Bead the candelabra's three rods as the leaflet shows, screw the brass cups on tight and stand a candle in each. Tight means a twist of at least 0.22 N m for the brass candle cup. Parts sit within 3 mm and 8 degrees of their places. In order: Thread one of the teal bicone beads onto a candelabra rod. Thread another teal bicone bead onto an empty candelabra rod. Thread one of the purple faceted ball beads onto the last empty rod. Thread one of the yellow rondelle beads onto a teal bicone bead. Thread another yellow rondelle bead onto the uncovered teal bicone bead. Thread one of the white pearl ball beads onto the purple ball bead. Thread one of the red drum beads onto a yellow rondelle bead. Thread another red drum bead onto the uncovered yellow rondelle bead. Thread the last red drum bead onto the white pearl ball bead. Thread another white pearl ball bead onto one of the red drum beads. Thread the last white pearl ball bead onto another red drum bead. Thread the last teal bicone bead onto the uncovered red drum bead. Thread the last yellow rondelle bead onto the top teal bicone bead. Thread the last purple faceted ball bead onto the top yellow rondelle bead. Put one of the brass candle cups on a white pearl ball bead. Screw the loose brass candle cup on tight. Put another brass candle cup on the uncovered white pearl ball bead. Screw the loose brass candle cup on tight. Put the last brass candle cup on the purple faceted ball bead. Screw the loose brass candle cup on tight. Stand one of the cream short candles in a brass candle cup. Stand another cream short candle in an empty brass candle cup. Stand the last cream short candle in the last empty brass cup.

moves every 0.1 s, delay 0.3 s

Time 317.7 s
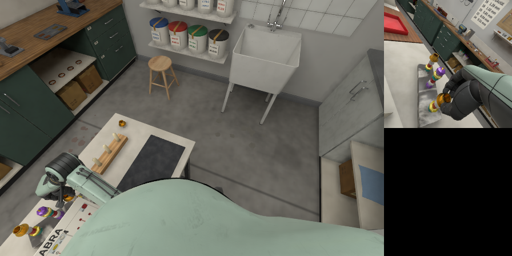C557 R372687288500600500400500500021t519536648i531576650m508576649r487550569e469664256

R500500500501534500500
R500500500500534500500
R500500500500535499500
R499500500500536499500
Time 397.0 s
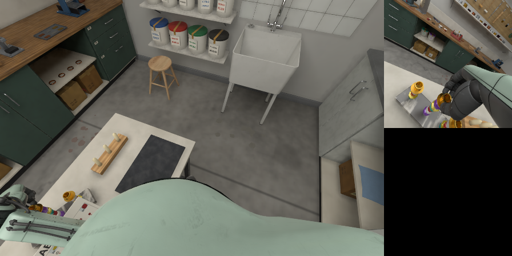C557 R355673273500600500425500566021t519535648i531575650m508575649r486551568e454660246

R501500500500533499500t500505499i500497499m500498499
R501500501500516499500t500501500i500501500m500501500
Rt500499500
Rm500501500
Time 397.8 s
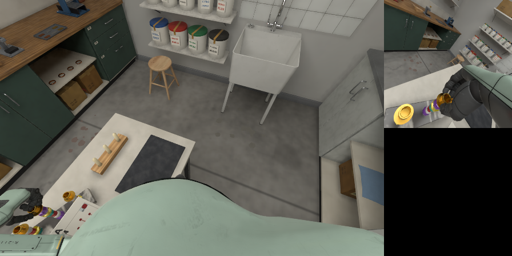C557 R355673273500600500494500600024t520533649i531576650m508576649r486551568e439652241

Rt500496500i500505500r500499506
Rt500499500r500499507
Rr500499506
R500500500500490500500r500499505
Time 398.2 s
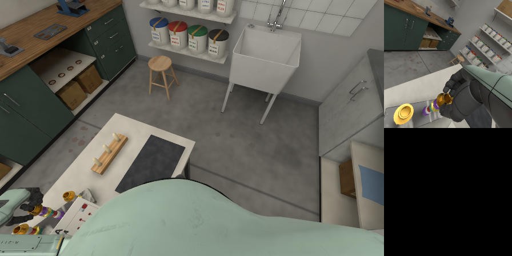C557 R355673273500600500494500600033t519529649i531582650m508581649r486550570e440652241

R500500500500472500500
R501499500500461501500
R501499500500458501500
R501500500500458501500
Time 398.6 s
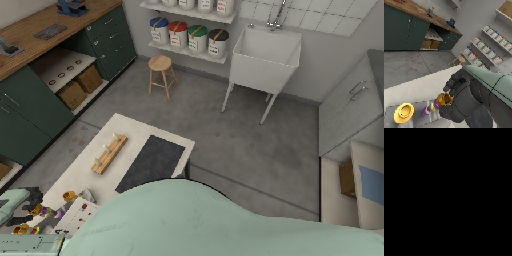C557 R355673273501600500481500598036t519528649i531583650m508583649r487548579e444654242

R500500501499459501500
R499500501499461501500
R500499501500461501500
R500499500500462501500
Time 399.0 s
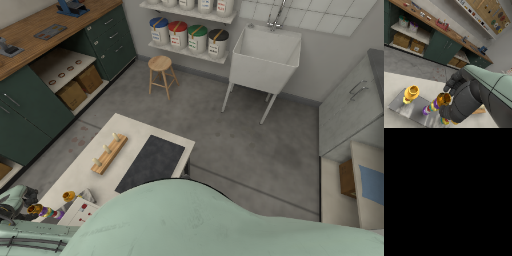C557 R355673273501600500426500568036t519528649i531583650m508583649r486548579e454660247

R500499500499462500500
R500500501499461500500
R499500501499460500500
R499500501499460500500
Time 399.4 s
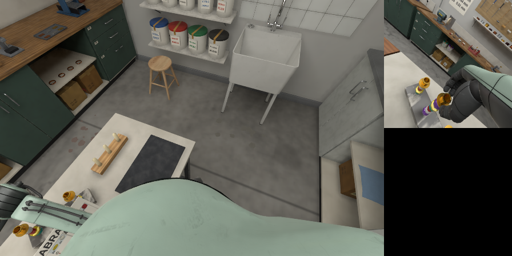C557 R355673273500600501402500522036t519528649i531583650m508583649r486548579e457660251

R500499501499459500500
R500499501499457500500t500501500i500499500
R500499500499456500500t500505500i500496500m500496500
R499499500499457500500t500508500i500492500m500493500
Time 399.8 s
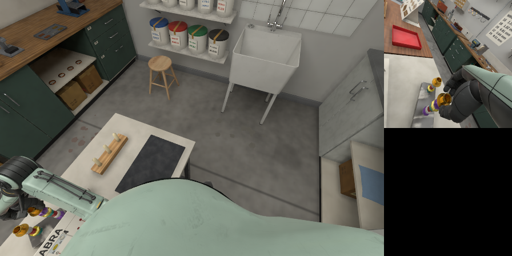C557 R355673273500600501408501462036t519528649i531583650m508583649r486548579e451656259

R499498500499467499500t500505500i500495500
R500498500499485499500t500504500i500495500m500496500
Rt500500499i500499500m500501500
R501499500500500500500t500504499i499498500m500499500
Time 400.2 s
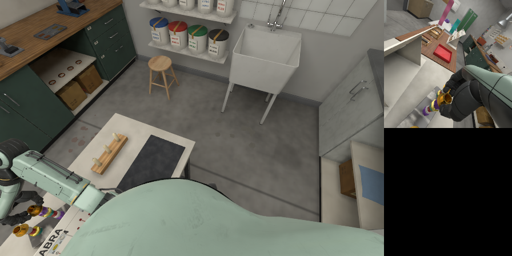C557 R355673273499600501451500413028t519533649i531579650m508579650r486548579e439647268

Rt501508498i499497499m500498499r500500497
Rt501510498i499496499m500496499r500500496
R500500500500510500500
R500500500500528500500t501510498i500495499m500496499r500500497
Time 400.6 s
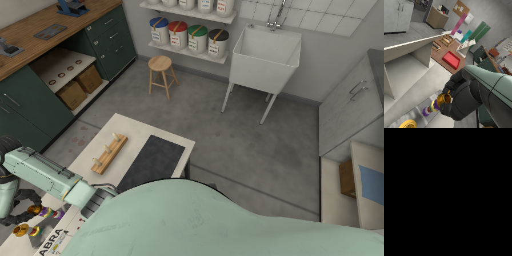C557 R355673273500600500464500407024t520534648i531576650m508577650r486548579e435643269

R500500500500540500500r500500497
R500500500500543500500r500500497
R500500500500543500500i499495498r500501497
R500500499500542500500
